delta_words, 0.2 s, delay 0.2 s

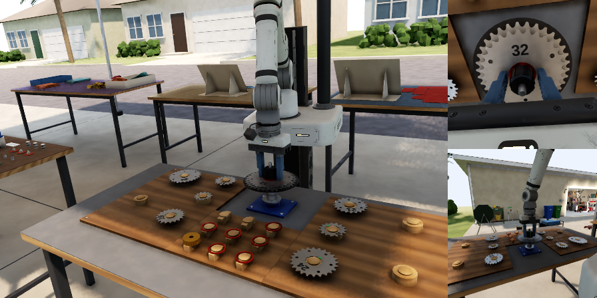R 99 418 985, 0 100 0, -82 0 57, 47. Base. Camera 514, -3 32 95, 100 9 0

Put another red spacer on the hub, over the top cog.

R up 8 tipaway 0 open 10 B500500500
